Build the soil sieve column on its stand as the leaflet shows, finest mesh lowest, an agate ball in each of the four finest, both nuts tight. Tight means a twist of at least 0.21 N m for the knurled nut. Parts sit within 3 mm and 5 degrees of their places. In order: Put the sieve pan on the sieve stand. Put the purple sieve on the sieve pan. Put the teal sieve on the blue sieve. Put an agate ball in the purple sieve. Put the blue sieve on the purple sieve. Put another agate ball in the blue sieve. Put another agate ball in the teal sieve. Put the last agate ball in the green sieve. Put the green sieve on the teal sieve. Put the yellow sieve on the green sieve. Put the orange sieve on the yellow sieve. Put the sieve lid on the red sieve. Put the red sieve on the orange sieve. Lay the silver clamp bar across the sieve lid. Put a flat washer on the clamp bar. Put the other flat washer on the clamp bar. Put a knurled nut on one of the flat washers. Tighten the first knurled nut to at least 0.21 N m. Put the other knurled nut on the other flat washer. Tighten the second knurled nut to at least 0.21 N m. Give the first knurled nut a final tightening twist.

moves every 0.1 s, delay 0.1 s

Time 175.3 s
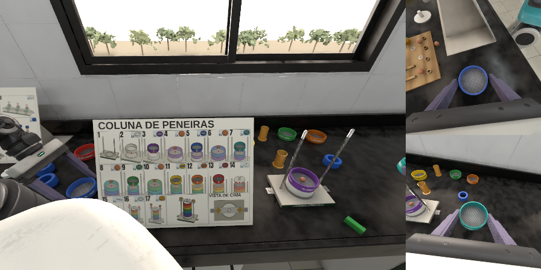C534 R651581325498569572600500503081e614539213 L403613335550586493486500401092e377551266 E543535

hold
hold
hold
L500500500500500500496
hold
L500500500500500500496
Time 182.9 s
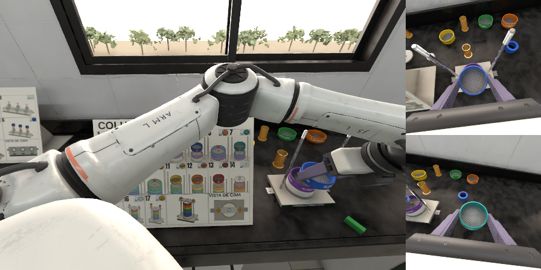C534 R651581326498569572600500503081e614539213 L584589329499586550600500503080e513524316 E543535

L500515511
L500514503
L500512500
L500506500
hold
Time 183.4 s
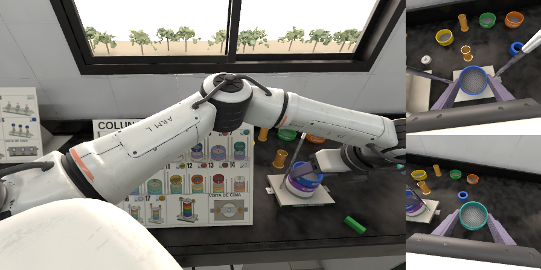C534 R651581326498569572600500503081e614539213 L583597336499586550600500503080e512528318 E543535

hold
hold
L500501500500500500510
L500501500500500500509
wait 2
L500499498
L501491490
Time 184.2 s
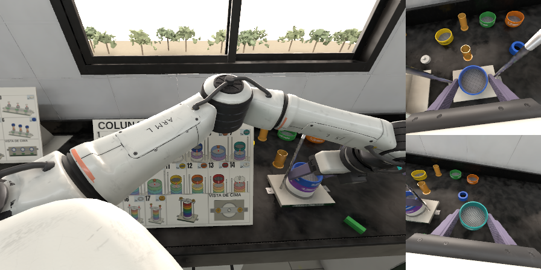C534 R651581325498569572600500503081e614539213 L583598336499586550600500503089e512529318 E543535

L501482482
L501479481
L501478485499502500496
L501470495498507500500
L502459505497511500496
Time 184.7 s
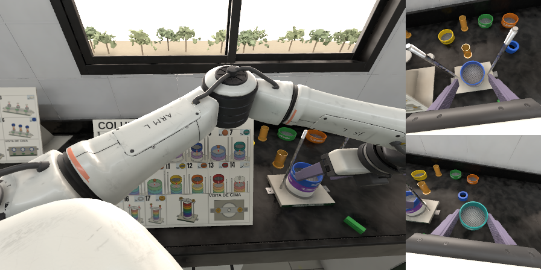C534 R651581326497569572600500503081e614539213 L584587328500587550600500500088e511522317 E543535

L502453513496514501496
L502451517496516501500
L500452520496517501496
L496454523496517501500
L488458526497517501496
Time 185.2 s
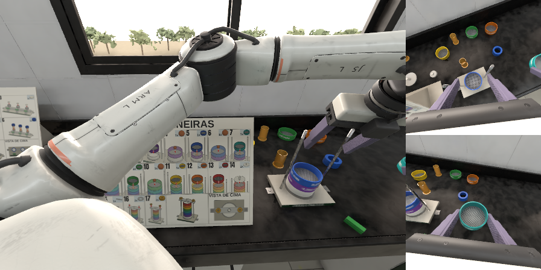C534 R651581326498569572600500503081e614539213 L585564335511590543597500475081e504513320 E543535

L479464529497517501500
L471471530497517501500
L465477530497517502500
L461483530498516502496
L459487529498515502500
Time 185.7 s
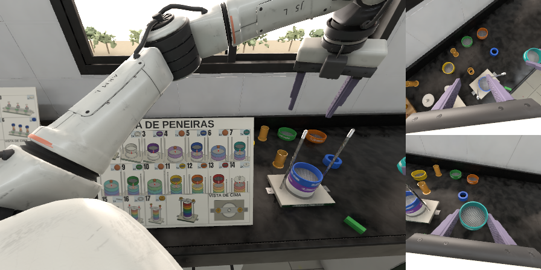C534 R651581325497569572600500503081e614539213 L573546350521592532584500445077e487508330 E543535

L457491528498514502496
L456493528498513502500
L455496527498512502496
L454497527499512502500
L453501525499511501496
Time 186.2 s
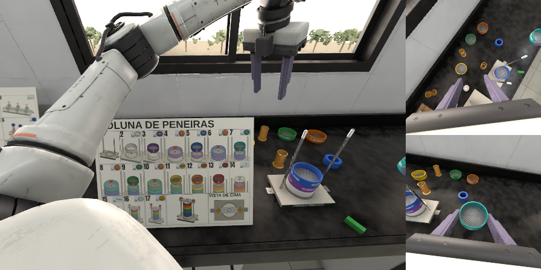C534 R651581325497569572600500503081e614539213 L549541366526594522566500425065e466511338 E543535

L452505523499511501500
L452509520500511501496
L452512517500510500500e458513500
L452517514500509500496
L452520512501509499500
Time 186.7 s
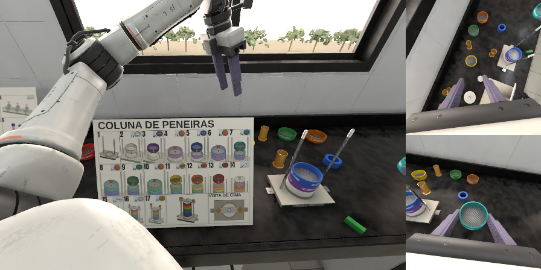C534 R651581325497569572600500503081e614539213 L523544378529594516549500413057e444517341 E543535

L453524509501508499496
L454526506501507498500
L456528503501507498496
L457530502500506497500
L459532500500505497496
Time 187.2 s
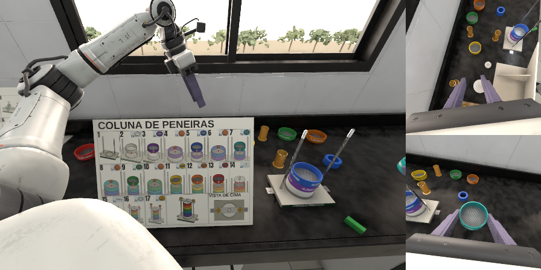C534 R651581325497569572600500503081e614539213 L498557383534593514536501407045e420529336 E543535

L459534498501505497500
L460535496501505497496
L462536494501504496500
L464537493501503496496
L464538492501503496500
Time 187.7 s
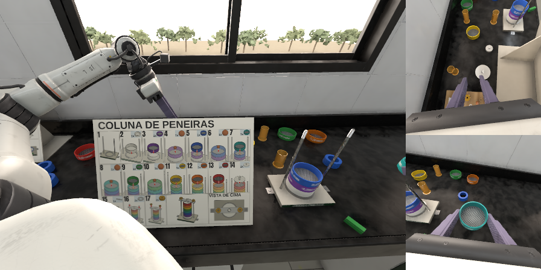C534 R651581325497569572600500503081e614539213 L474578381543590512526500404032e396540318 E543535

L464538492501503496496e477512467
L466538491501503495500
L471534492501502496497
L476529492500501497500
L484519494500501498500
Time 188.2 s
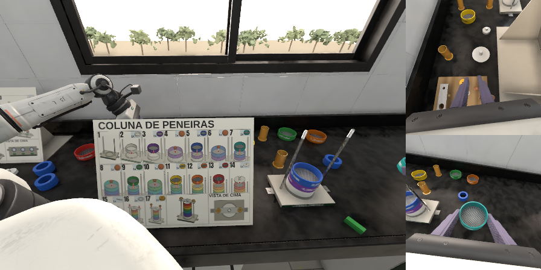C534 R651581325498569572600500503081e614539213 L458597377550586511522500402026e387545305 E543535

L490511497500501499500
L496505499
hold
hold
hold
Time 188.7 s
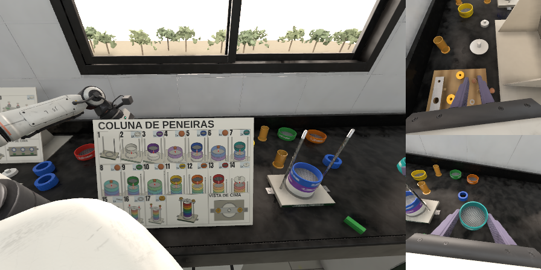C534 R651581325498569572600500503081e614539213 L453602376552585511520500402026e384545301 E543535

L501512500
L501523499
L500524500
L500518500e500505499
L500510500e500505499
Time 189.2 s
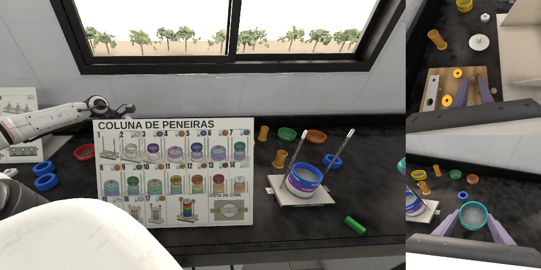C534 R651581325498569572600500503081e614539213 L453611376552585510520500402026e385545301 E543535

Le500501500
hold
L500500500500500500496
hold
L500500500500500500496
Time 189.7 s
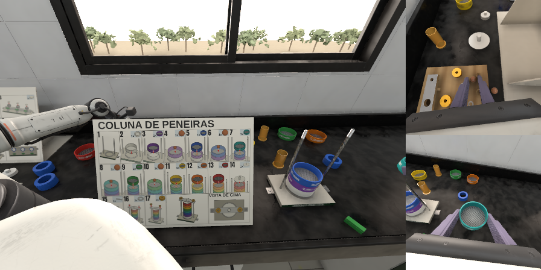C534 R651581325498569572600500503081e614538213 L453612376552585511520500402026e385546302 E543535

hold
L500500500500500500496
hold
L500500500500500500496
hold
L500500500500500500496
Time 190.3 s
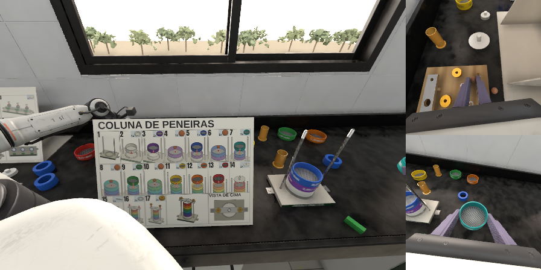C534 R651581326498569572600500503081e614538213 L453612376552585511520500402016e385546302 E543535

hold
L500500500500500500496
hold
L500500500500500500505
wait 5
L500488500
L500477500
L502474500
L507475501500499501500
L517471505499498503500
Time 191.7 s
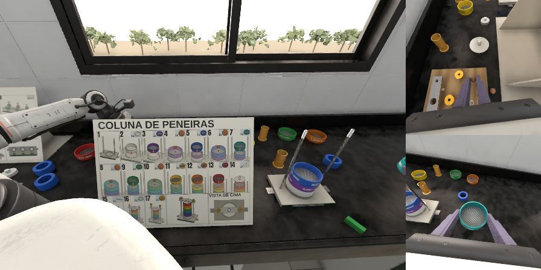C534 R651581326498569572600500503081e614538213 L453604376552585511521500402016e385545301 E543535

L525466508499498504500
L531463510499497505500
L533463511499496505500
L534463511498497505500
L534463511498497504500
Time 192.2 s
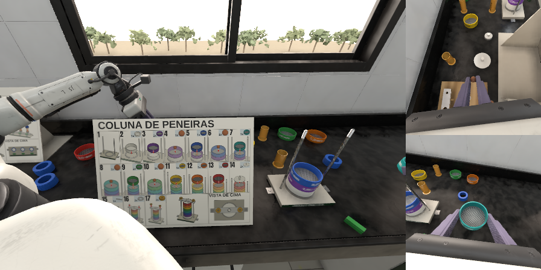C534 R651581326498569572600500503081e614538213 L467586380544589512526500403016e392541313 E543535

L535464511499496505500
L536464510499496505500
L538465509499495505500e539482529
L539467507499494504500e540478525
R500500500 L541470503499494504500
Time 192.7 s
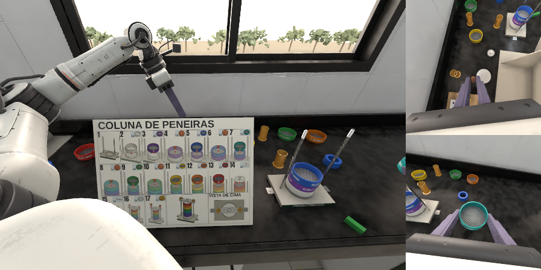C534 R651581325498569572600500503081e614539213 L486567385535593512533500406016e411535332 E543535

L543472500499493503500
L545475496499491503500
L546478493500490502500
L547481489500489501500
L548484486500489500500
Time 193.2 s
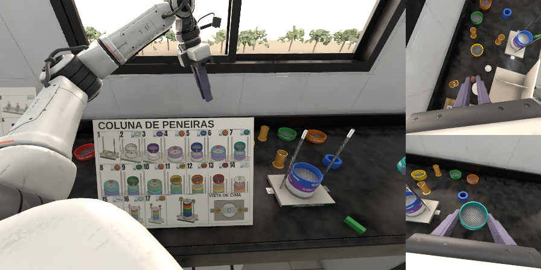C534 R651581326498569572600500503081e614539213 L510552384527595514547500412016e435523340 E543535

L548488484500488500500
L547491481501488500500
L547494478501487499500
L546496477501487498500e535487495
L545498476501487498500e535487493
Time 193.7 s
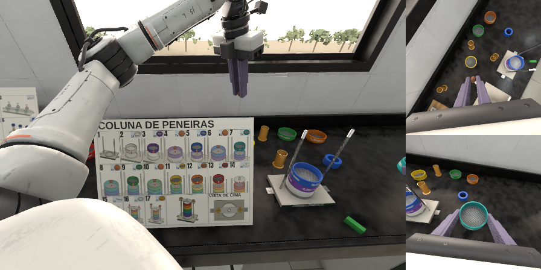C534 R651581326498569572600500503081e614539213 L538545373522595521568500426016e460514340 E543535

L545500474502486498500
L544502473502486498500
L543504472501486499500
L542506472501486499500
L541508470502485499500
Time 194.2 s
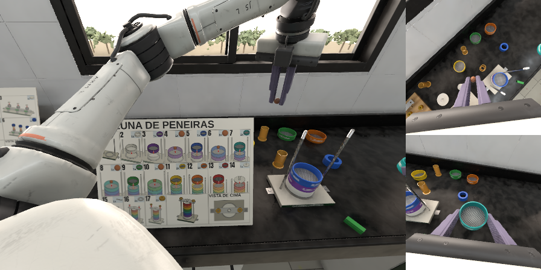C534 R651582326498569572600500503081e614539213 L560546360518594528583500445016e478510335 E543535

L539512469502484499500
L536516467502484499500
L530522466501485499500
L524527466501485499500
L515533467500485499500
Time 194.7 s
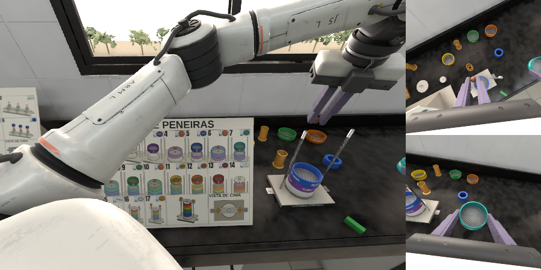C534 R651582326498569572600500503081e614539213 L581555340509593535597501474016e504511320 E543535

L507539467500486499500
L502541472499486500500
L500540479499487500500
L499531493499491500500
L498520508499494500500
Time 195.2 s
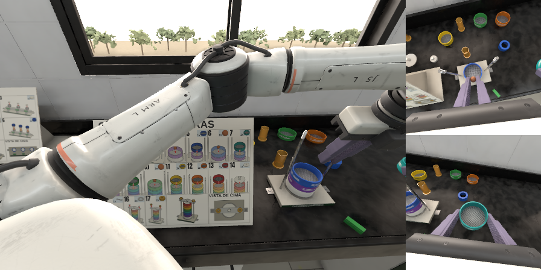C534 R651582326498569572600500503081e614539213 L584574326501593536600500498016e510519317 E543535

L498512519
L499511523
L500513518
L500515510
L500511504
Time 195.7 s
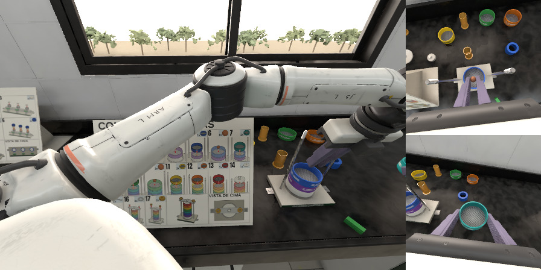C534 R651582326498569572600500503081e614539213 L583583334499594535600500503016e510523319 E543535

hold
hold
hold
L500513499
L500526499
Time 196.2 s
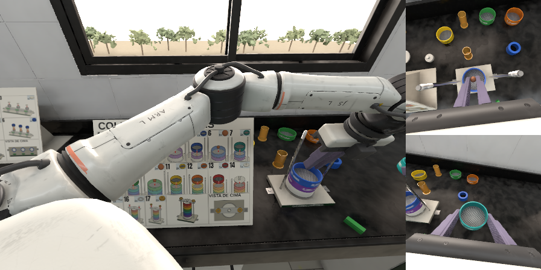C534 R651582326498569572600500503081e614539213 L583586335499593536600500503016e509525320 E543535

L500528500
L500520500500500500510
L500510499500500500508
L500503499
hold
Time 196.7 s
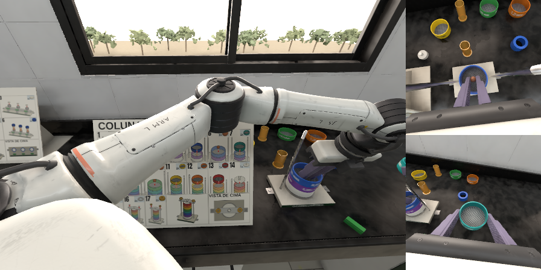C534 R651582326498569572600500503081e614539213 L583597335499593536600500503025e510530321 E543535

L500498500
L500488500
R498500500 L500476499
R488499497 L500465498
R475498494 L500458498
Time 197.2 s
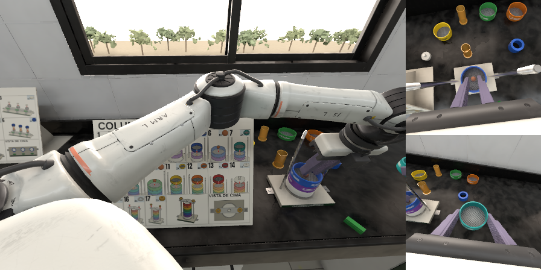C534 R649582325498569572600500503081e614538211 L583588334499593536600500503024e509526320 E543535

R461496491 L500454498
R451496489 L500454497
R446497487 L500455498
R444498487 L500455498
R444498489e501485485 L500454498
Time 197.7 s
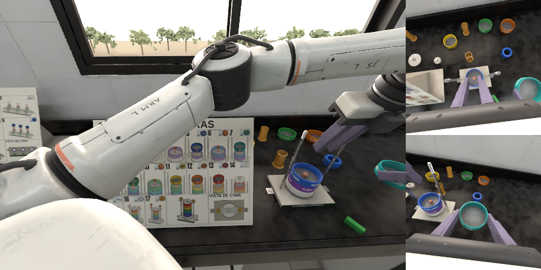C534 R626580320499569572600499503081e618534198 L583565333499594535600500503024e510516316 E543535

R445498490e499483492 L500454499
R445498492 L496453503501501500500
R445500494 L490453508501503500507
R446502500 L479459517501507500500
R451504506 L470468526502510500500
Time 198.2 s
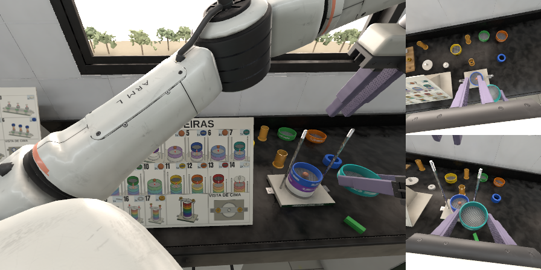C534 R594579317498569572600500503081e617526197 L579538337500593536600500498024e508503309 E543535

R466507515 L464478533502511499500e454482533
R481508519 L462486535502512499500e449486533
R493505513 L461492535502513500500e449495532
L461496535502513500500
R501500500500500500500 L461498535502513500500
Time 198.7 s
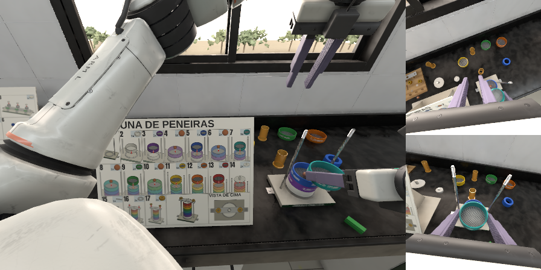C534 R584582323498569572600500503081e615526205 L561530353510592539597500477031e488498323 E543535

L460500535501512500500
L461502536501512500500
R500500500 L461504536502513500500
L461505535502513499500
L460505534502512499500
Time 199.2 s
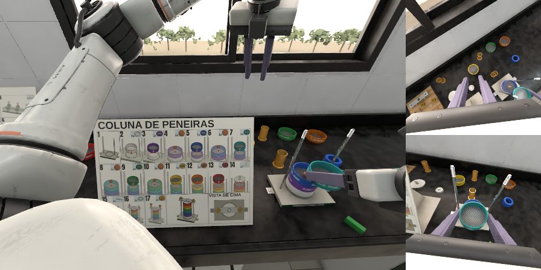C534 R584582323498569572600500503081e615526206 L539531373520590539589500454031e462503335 E543535

L460505534502512499500
L460505534502512499500
L459506533501511499500
L458506532502511499500
L458506530502511499500e470512497
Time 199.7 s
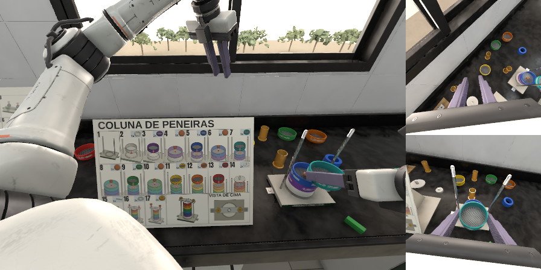C534 R584582323498569572600500503081e615526206 L517534392531588535576500435031e441513339 E543535

L457507529502511499500
L457507528502511498500
L456508527502510498500
L454508525502509498500
L453510522502509498500
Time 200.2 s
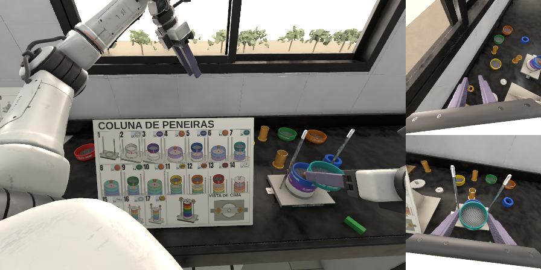C534 R584582323498569572600500503081e615526206 L494538407541586531561500421031e427520337 E543535

L452511519502508498500
L451511516502507498500
L451514510502506498500
L451517504502503498500
L453523497502500498500
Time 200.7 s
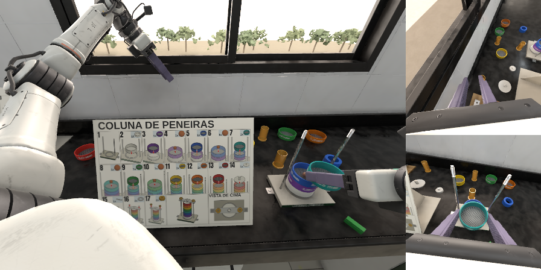C534 R584582323498570572600500503081e615526206 L467545416549583528550500413031e419526335 E543535

L457528490501497499500
L461531483500494499500
L464533478500492500500
L467535475500491501500
L470537474499490501500
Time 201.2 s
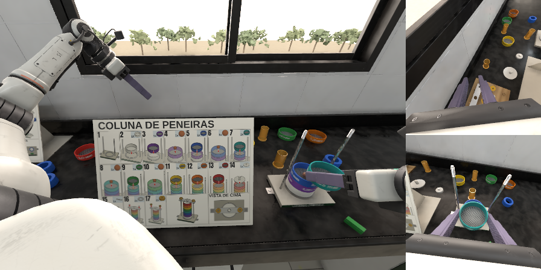C534 R584582323497570572600500503081e615526206 L445561408547581534558501419031e399539322 E543535

L473538472498490500500e474525461
L475538470498489500500
L477538469499488501500
L479538468498488501500
L480538467498488501500e487516456
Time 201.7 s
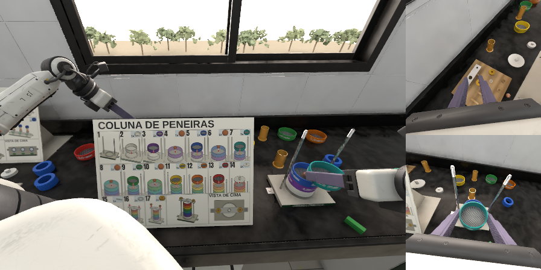C534 R584582323498570572600500503081e615526206 L431582392537583542574501433031e384551299 E543535

L481538467498487501500e491516457
L484535469498488501500e494513460
L486530473498490501500e497509468
L491521481498493500500
L495512490499496500500
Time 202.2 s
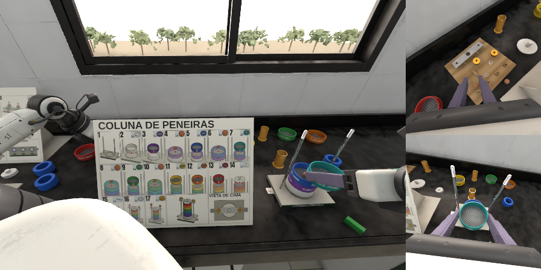C534 R584582323498570572600500503081e615526206 L422600376526584547587500451031e379558277 E543535

L498505496
hold
L500500500
hold
R500500502 L500502500500500500496
R500502513 L500512499
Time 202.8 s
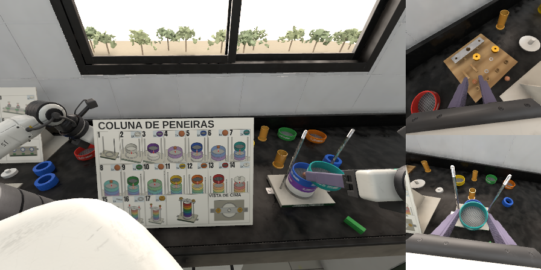C534 R584582323498570572600500503081e615526206 L421602375525585547588500453031e379559273 E543535

R499505525 L500523499
R498508531 L500524500
R498510528 L500518500e501504498
R499512517 L500510499e501504499
R501512506 Le501503500
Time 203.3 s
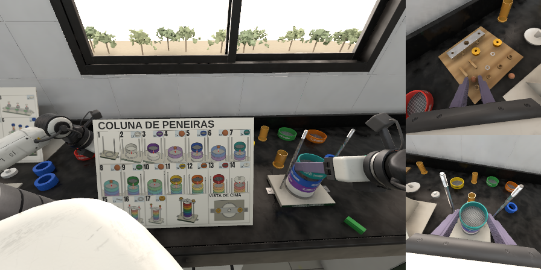C534 R583587336497570572600500504081e611529218 L421612374525585547588500453027e380561272 E543535

R501512501
R500510500
R500506499
hold
R500502500
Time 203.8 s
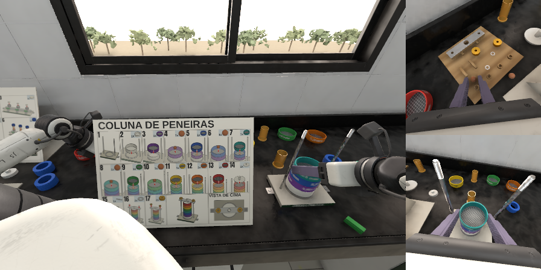C534 R583591336498569572600500503081e611532218 L421612375525584547588500453027e380561272 E543535

L499501500499500500496
hold
R500502500 L500501500500500500496
L500501500500500500496
hold
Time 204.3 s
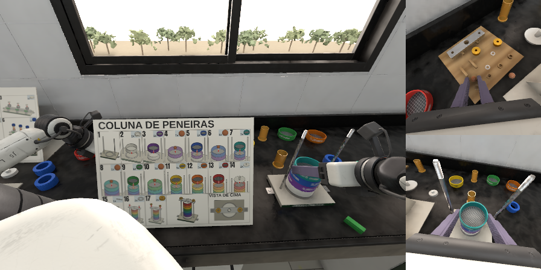C534 R583591336498569572600500503081e611532218 L421612375525584547588500453020e380561272 E543535

L501501500499500500496
hold
L500501500500500500496
hold
L500501500500500500496
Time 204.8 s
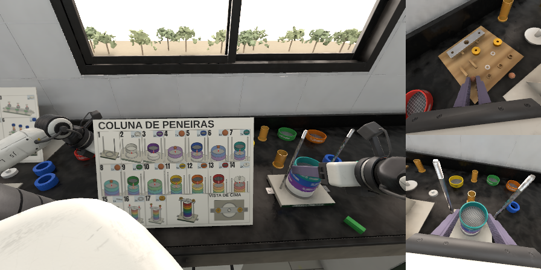C534 R583591336498569572600500503081e611532218 L421612374525585547588500453017e380561272 E543535

L500501500500500500505
hold
hold
R500502499
R500502498499500500510
R500502498499500500508
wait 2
